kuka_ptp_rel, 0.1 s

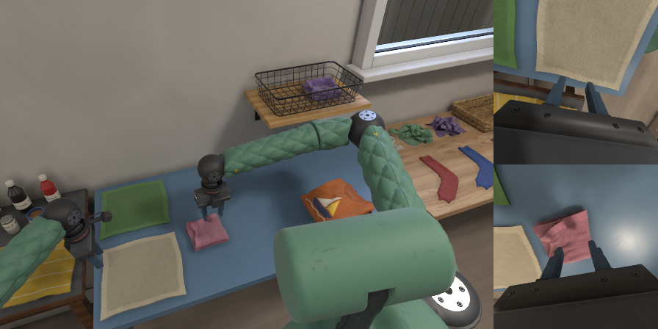R joints 98 27 -100 111 -86 78 -100, 670 44 866, 1 6 -100, 5 -100 -6, 47. L joints 77 76 -74 120 94 -89 -50, 630 419 883, 0 -14 -99, -100 5 0, 39. Torso joints 535. Base. Camera -73 221 1714, 71 -29 -64, -39 -92 -1

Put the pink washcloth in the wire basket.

R: PTP_REL {A1 -0.45, A2 0.90, A3 0.02, A4 0.48, A5 -0.44, A6 -0.93, A7 -0.37}
